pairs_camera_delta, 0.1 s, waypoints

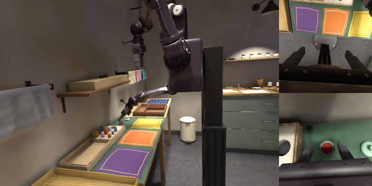R -171 231 1436, -56 77 30, 26 -18 95, 63. L 2 -174 981, 8 98 16, 27 -18 95, 110. Base. Camera 519, -7 -98 -17

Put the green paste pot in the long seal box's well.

R: position x=+2 y=+29 z=+10 rotation rx=+0.1 ry=+0.0 rz=+0.1 | L: position x=+0 y=+0 z=-1 rotation rx=+0.1 ry=+0.0 rz=+0.0 | base forward=+0 left=+0 turn_left=+0.0
